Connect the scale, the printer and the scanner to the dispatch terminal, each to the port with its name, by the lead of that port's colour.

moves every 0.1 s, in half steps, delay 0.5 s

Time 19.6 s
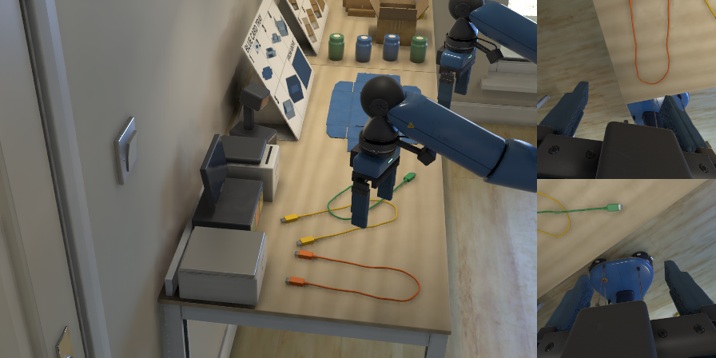C533 R605706650500600500555500583094e676668619 L547706543500600500555500584094e620671522

hold
B501499501
B504498505
B509497509
L499500501 B513495514
B517493518
R497502503 B521491522
B524490525
B526489529
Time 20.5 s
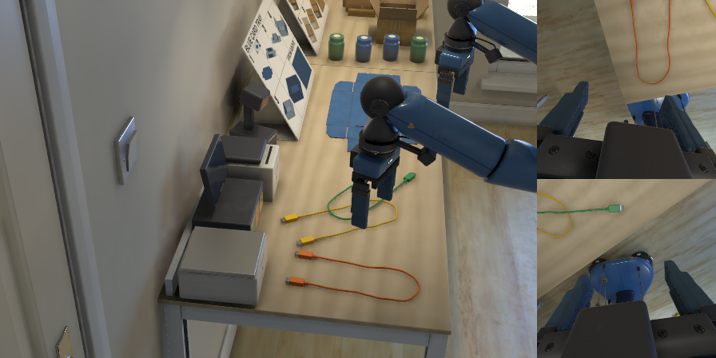C533 R604706650500600500554500584094e675668620 L546706542500600500554500584094e620671522

B529488532
B531487533
B532487535
B533487536
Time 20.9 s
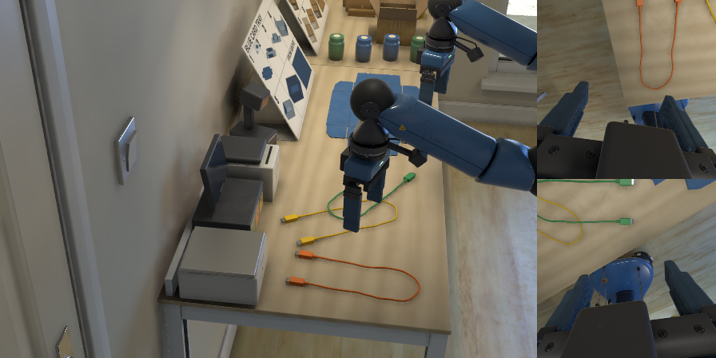C533 R592706651500600500549500587094e666668624 L541706540500600500549500587094e617671524

B534487536
B533487536
B532487535
B531487533
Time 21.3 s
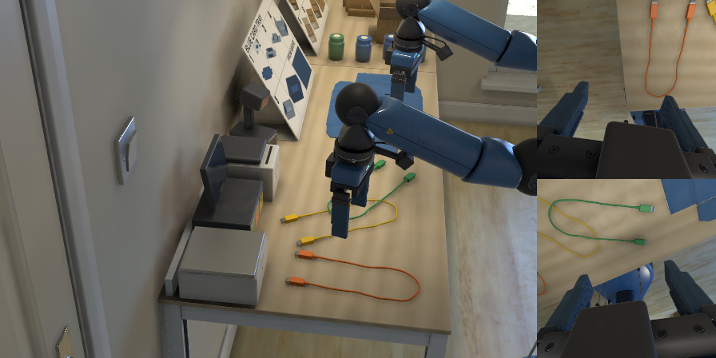C533 R574706651500600500540500592094e651668631 L534706536500600500540500592094e611671526

B529488531
B526490528
B523491525
B520492522
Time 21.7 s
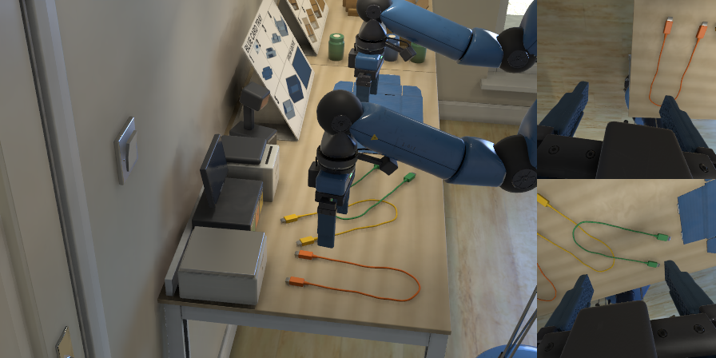C533 R553706649500600500530500596094e632668638 L527706529500600500530500596094e604671529

B516493518
B512495513
B508496509
hold
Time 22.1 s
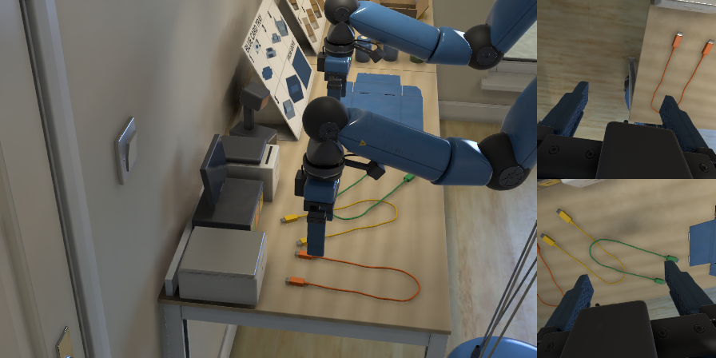C533 R536706645500600500521500598094e615668641 L521706524500600500521500598094e598671530

hold
hold
hold
hold
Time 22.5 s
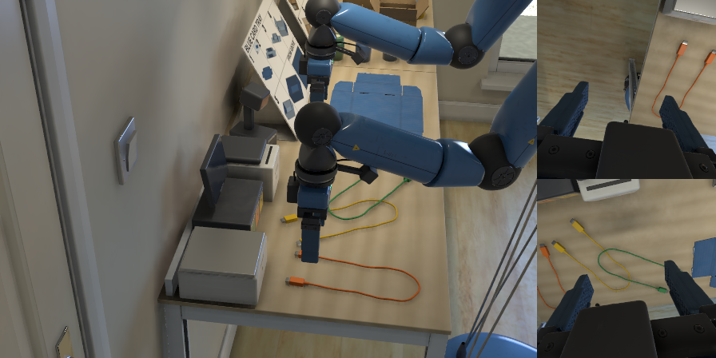C533 R527706642500600500516500599094e605668643 L518706520500600500516500599094e594671531

hold
R501510501500494506460 L498512517500502506460
R506518500500486511460 L498522534502504510460
R511522497502478515460 L500532550503506517460
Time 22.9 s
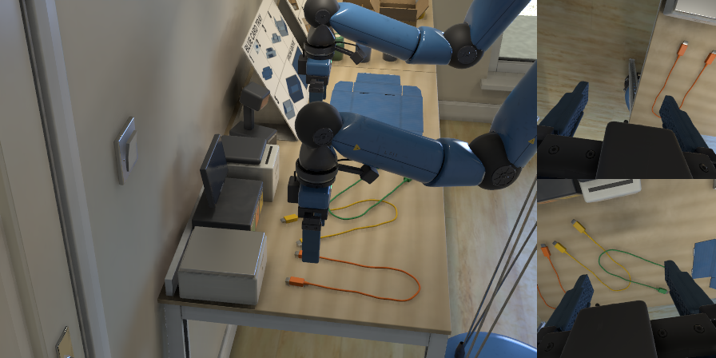C533 R527706642500600500515500599094e604668643 L518706520500600500515500599094e594671531

R513526495501474520500 L500540562505506521500
R513532495500470524460 L500546571505508524460
R511536497500466527461 L497550577505508524471
R511536497497466527500 L496552578507508525500
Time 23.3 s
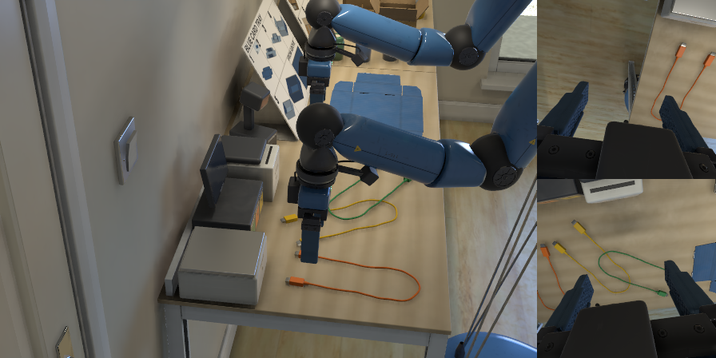C533 R527708642497600500512500599094e606668643 L518708523497600500516500599094e595672531

R510534495494468524500 L494550577507508525500
R510528495494472521500 L496544570507508522500
R508522497494478519500 L498536561506506520500
R507518495495482514500 L499526545505504515500
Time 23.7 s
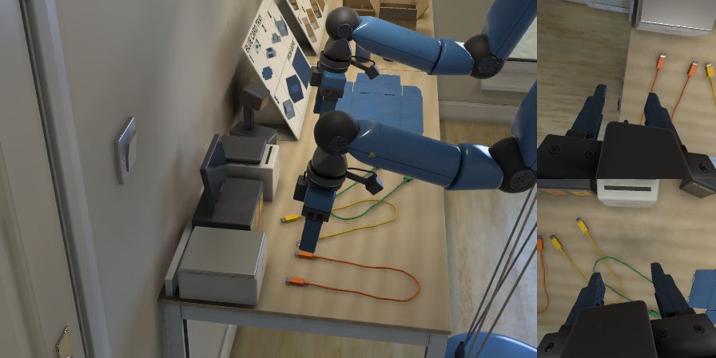C533 R530714641481598498490500600055e616674643 L518717537482598504522500598044e605676536

R506514497497488509500 L498516531503504511500
R503506500499494504500 L499508516
hold
hold
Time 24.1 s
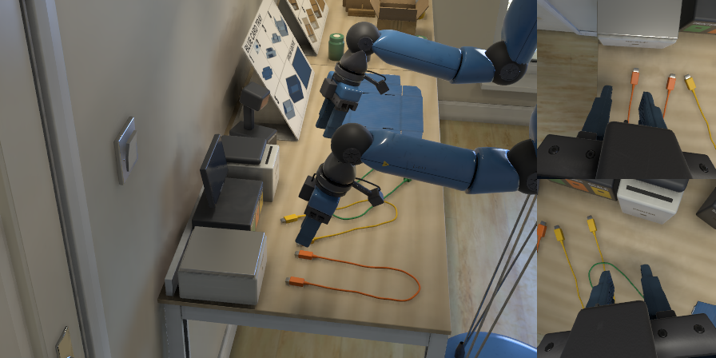C533 R532721640466593488468501595037e630678644 L516728553466594510527500596037e615679539

hold
R500500500 L500500500
R500502500
R500510500e500510500 L500510500e501510499
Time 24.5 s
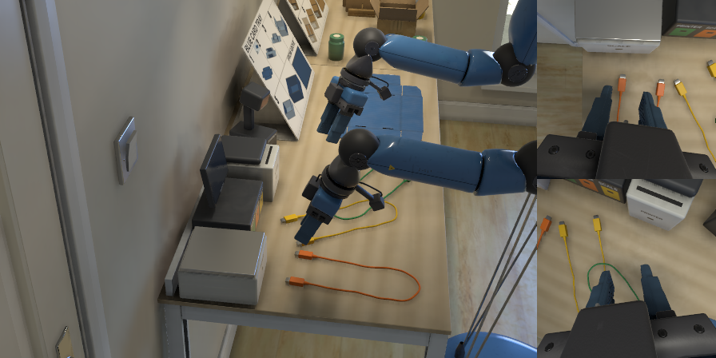C533 R533723640462591483460500592037e634679644 L516731559460591512529500596037e619680539

R500524500e501526499 L500526500e501526499
R500540500e503538500 L500540500e501538499
R500548500e503542500 L500548500e501542499
R500550500e503542500 L500550500e501542499
R500542500e501540499 L500542500e501540499
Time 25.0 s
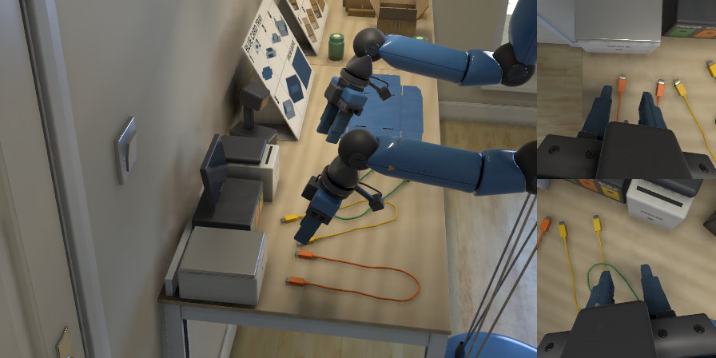C533 R533724640462591483460500592037e634679644 L516731559460591512529500596037e619680539

R501532499e500540500 L500530500e501540499
R501516499e500532500 L500516500e501532499
R500504500
hold
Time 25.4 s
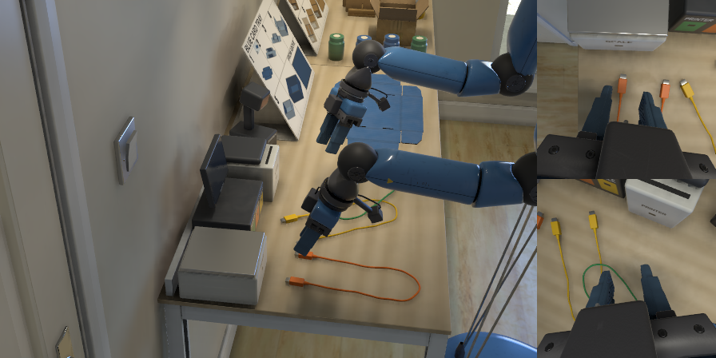C533 R533732640462591483460500592037e635687644 L516739559460591512529500596037e619687539

hold
hold
L500504500
L499516499501498501500
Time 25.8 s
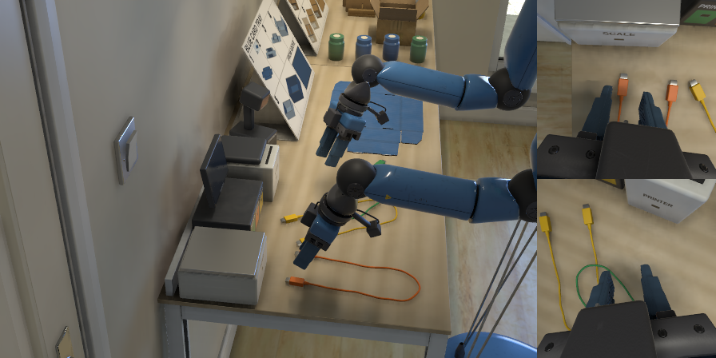C533 R533739639462591483460500592037e635695644 L516747559460591512529500596037e619695539

L496530499501496501500
L496540499500494500500
L493544499500494500500
L493540499
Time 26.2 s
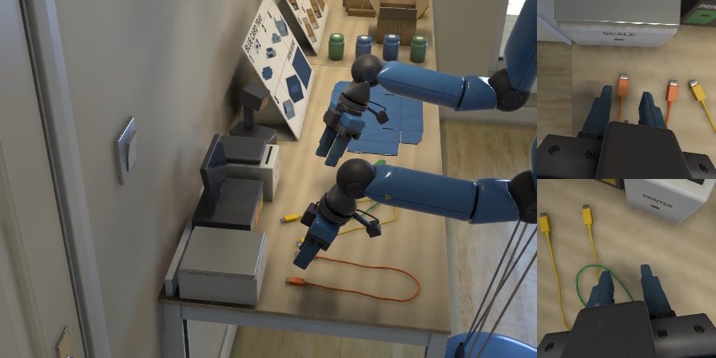C533 R533739640462591483460500592037e634695644 L516747559460591512529500596037e619695539

L494534497
L496528499
L499520501500498500463
hold
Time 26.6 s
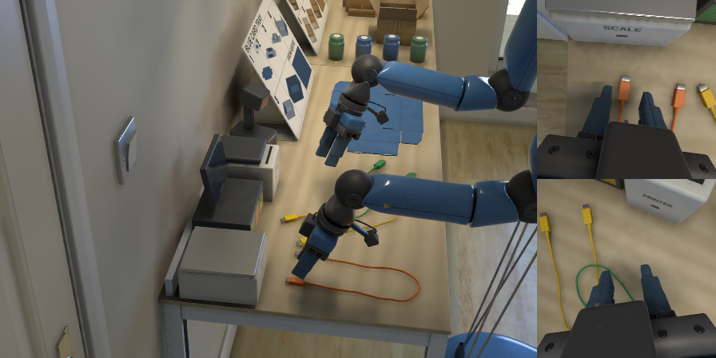C533 R533739640462591483460500592037e634695644 L515754558459591511526500597037e618695539

L500502500
hold
hold
hold
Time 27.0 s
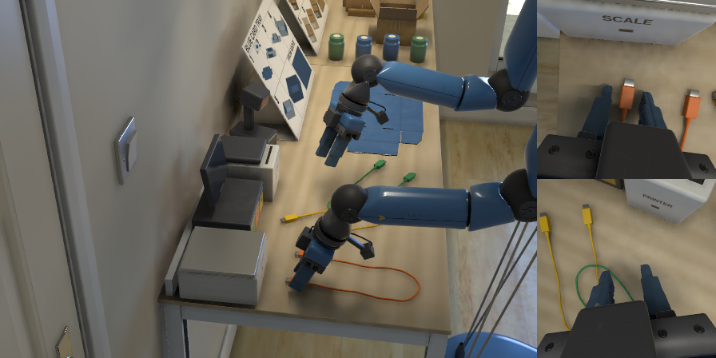C533 R533739640462591483460500592037e634695644 L514761558459591511525500597037e616695540

hold
hold
L500498500
L500486503
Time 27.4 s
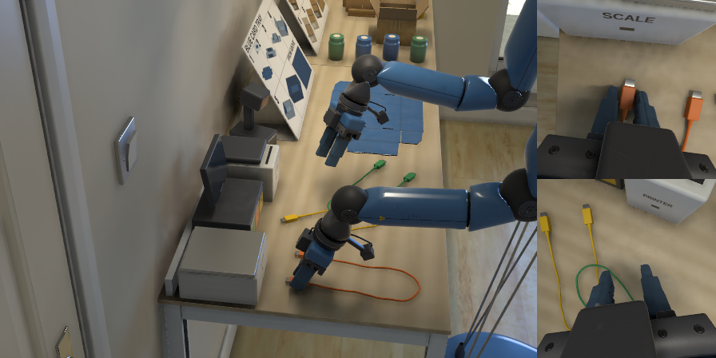C533 R533739640462591483460500592037e634695644 L514762558459591510524500597018e615695540

L502474510500502500500
L504476525500506500500
L504484539500510500500
L506494544500510500500
L506502541501508501500
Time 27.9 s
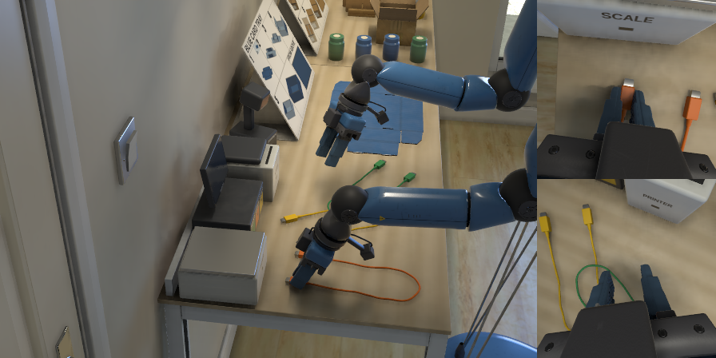C533 R533739640462591483460500592037e634695644 L514761558459591511524500597016e616695540

L504510528501506501500
L501516514500504500500
L500520506
L501518501500500500521
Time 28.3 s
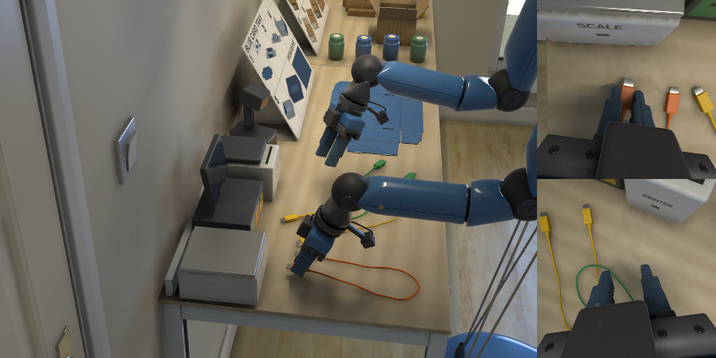C533 R533739640462591483460500592037e634695644 L514757565460591513529500596016e616695541

hold
L500502500
hold
hold
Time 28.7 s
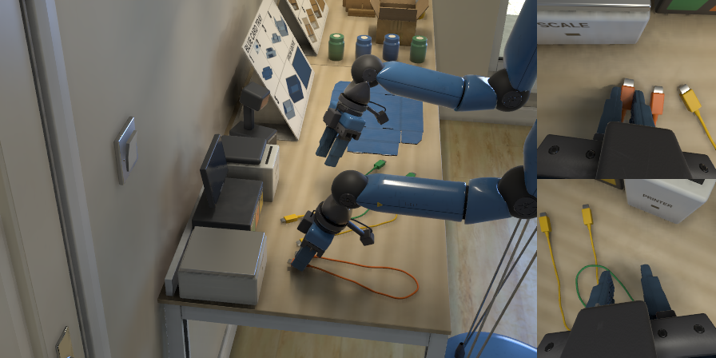C533 R533739640462591483460500592037e634695644 L515760570460591514533500594016e615695542

hold
R499498501 L500496500
R492498503 L503478500
R482500505501502501500 L506458503500498500500
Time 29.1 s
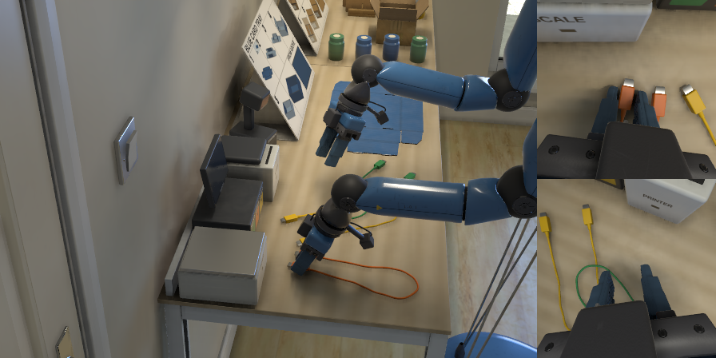C533 R533739640462591483460500592037e634695644 L515762570460591514533500594031e615694542

R473500505 L509446519500484500500
R469500507500502500500 L513448539500466500500
R465500508500504500500 L518464557500450500500
R462500509 L522482570500440500500
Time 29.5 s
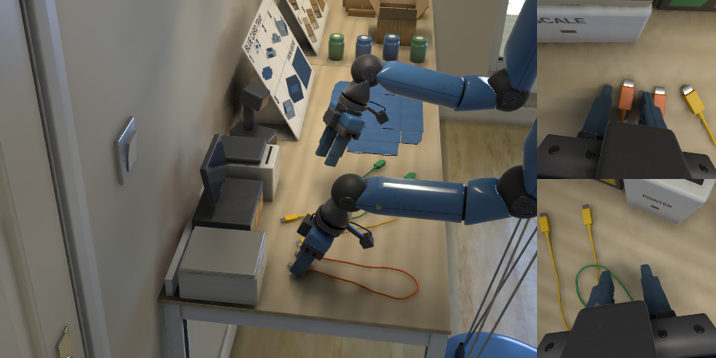C533 R532739640462591483460500592037e634695644 L515761570460591514533500594037e615694542

R465502508500502500500 L522490570500440500500
R471502508500504500500 L521492560501446499500
R478498507 L517492546501458499500
R483498503 L514494532500472500500
